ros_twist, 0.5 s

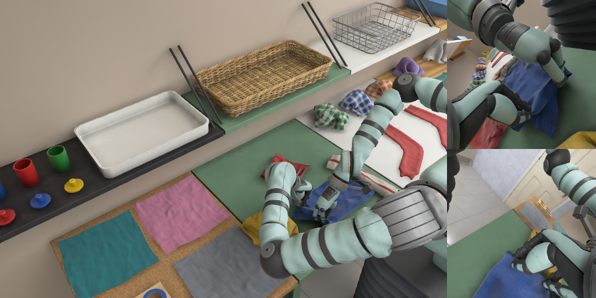R 349 102 44, 0 2 -100, 1 100 2, 0, tips 12 31 105, 19 42 105, 4 44 105. L 435 107 45, 0 0 -100, 0 100 0, 0, tips 11 -31 104, 19 -38 104, 2 -39 105. Base. Camera -146 796 1028, 64 -42 -65, -58 -81 -4

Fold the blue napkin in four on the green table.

right_twist: {linear: {x: -0.001, y: 0.018, z: -0.028}, angular: {x: 0.00, y: 0.00, z: 0.00}}
right_gripper: {position: 0.000}
right_thumb: {thumb_x: 0.000, thumb_y: 0.000, thumb_z: 0.000}
right_index: {index_x: 0.000, index_y: 0.000, index_z: 0.000}
right_middle: {middle_x: 0.000, middle_y: 0.000, middle_z: 0.000}
left_twist: {linear: {x: 0.003, y: 0.016, z: -0.029}, angular: {x: 0.00, y: 0.00, z: 0.00}}
left_gripper: {position: 0.000}
left_thumb: {thumb_x: 0.000, thumb_y: 0.000, thumb_z: 0.000}
left_index: {index_x: 0.000, index_y: 0.000, index_z: 0.000}
left_middle: {middle_x: 0.000, middle_y: 0.000, middle_z: 0.000}
cmd_vel: {linear: {x: 0.000, y: 0.000}, angular: {z: 0.000}}
